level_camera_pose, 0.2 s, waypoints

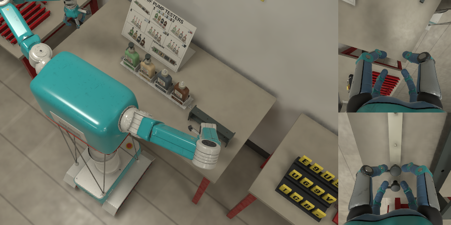R 244 1734 624, 0 100 1, 99 0 11, 44, tips 0 -29 124, 29 0 123, 0 28 123, -29 0 123. L -416 1519 1215, -1 100 -1, 46 0 -89, 50, tips 0 31 123, 31 0 123, 0 -32 123, -32 0 123. Base. Camera 1796, 4 91 42, 100 -4 0
R561934406500600501599500511044t500500500i500500500m500500500r500500500 L396880554499600499546500411050t500500500i500500500m500500500r500500500 B500500500

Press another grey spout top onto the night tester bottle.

R561934406500600501599500512044 Lm500501500r499500500
